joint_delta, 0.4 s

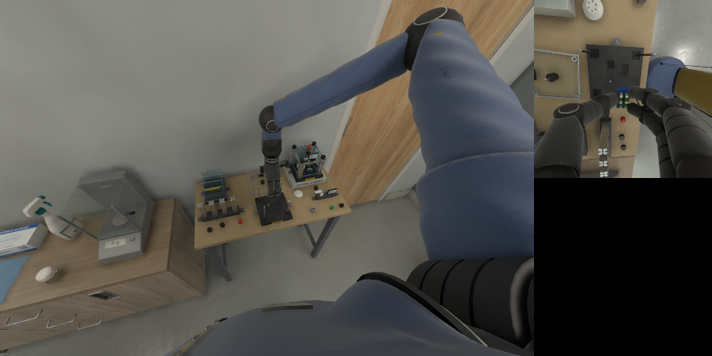R joints 106 34 -127 116 -60 6 -11, 634 -175 183, -10 2 -99, -99 2 10, 15, tips 0 -19 176, 15 18 178, -15 18 177. Torso joints 895. Base. Head -14 48. Camera 133 -26 859, 65 -16 -75, -25 -97 0

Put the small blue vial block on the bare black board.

R434516487485507443381486t500511496i500492497m500492497 T499 B500500500 E500500
